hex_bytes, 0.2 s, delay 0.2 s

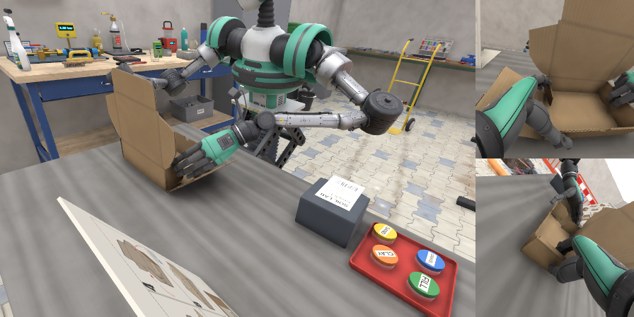R -275 370 730, -1 98 -20, 75 -13 -64, 4, tips 16 40 122, 23 59 123, 6 59 123, -10 43 55, -22 42 51. L -106 348 609, -67 66 33, 50 7 86, 96, tips 15 23 117, 20 -117 117, 4 -117 118, -12 -118 115, -29 -115 94. Base. Camera 409, 3 49 87, 100 -7 0

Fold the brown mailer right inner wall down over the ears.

7F98087D5800800800F627E876E83380082680B80483580F800800800800800800800800800800800800000800800800800800800800800800800800800800800800800800800
